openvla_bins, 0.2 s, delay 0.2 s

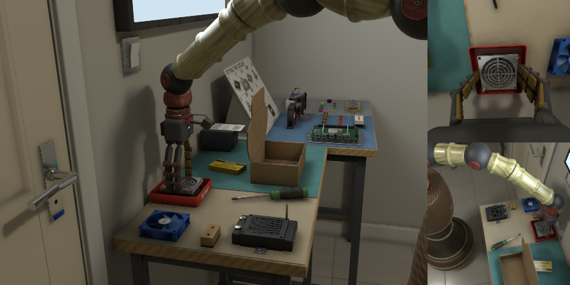R -87 102 1199, 2 95 31, -29 30 -91, 97. Camera 506, -3 -95 -30

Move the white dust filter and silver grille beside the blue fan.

128 128 128 128 128 128 167
